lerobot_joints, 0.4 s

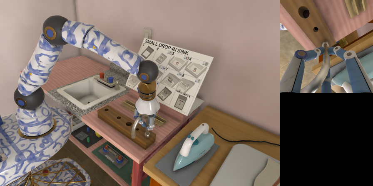R joints 59 26 -6 88 12 64 -7, 321 -435 834, 15 1 -99, 47 -88 6, 8, tips 0 -13 146, 10 6 146, -9 6 146. Torso joints 329. Base. Camera -183 -779 1340, 68 53 -51, 65 -76 6
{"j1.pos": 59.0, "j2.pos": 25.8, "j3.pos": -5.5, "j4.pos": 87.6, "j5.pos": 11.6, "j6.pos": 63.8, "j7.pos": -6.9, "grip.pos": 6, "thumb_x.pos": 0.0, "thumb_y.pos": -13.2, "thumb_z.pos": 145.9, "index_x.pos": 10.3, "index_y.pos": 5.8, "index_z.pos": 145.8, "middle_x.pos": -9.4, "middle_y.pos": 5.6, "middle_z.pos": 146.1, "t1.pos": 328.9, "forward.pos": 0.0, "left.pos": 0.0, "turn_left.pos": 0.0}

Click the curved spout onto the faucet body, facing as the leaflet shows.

{"j1.pos": 58.2, "j2.pos": 23.8, "j3.pos": -5.8, "j4.pos": 85.1, "j5.pos": 11.0, "j6.pos": 67.8, "j7.pos": -5.6, "grip.pos": 0, "thumb_x.pos": 0.0, "thumb_y.pos": 2.0, "thumb_z.pos": 137.5, "index_x.pos": -8.5, "index_y.pos": -5.1, "index_z.pos": 133.1, "middle_x.pos": 10.5, "middle_y.pos": -6.2, "middle_z.pos": 132.1, "t1.pos": 329.1, "forward.pos": 0.0, "left.pos": 0.0, "turn_left.pos": 0.0}
